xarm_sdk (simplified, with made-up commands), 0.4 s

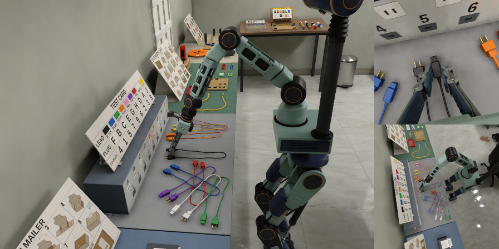R 606 -22 43, 43 3 -90, 7 -100 0, 20. Base. Camera 260 1380 968, 16 -86 -48, -99 -15 -7
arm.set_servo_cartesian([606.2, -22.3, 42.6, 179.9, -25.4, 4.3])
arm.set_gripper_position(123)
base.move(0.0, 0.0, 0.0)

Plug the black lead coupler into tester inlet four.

arm.set_servo_cartesian([606.0, 9.0, 130.6, 180.0, -25.7, 2.3])
arm.set_gripper_position(0)
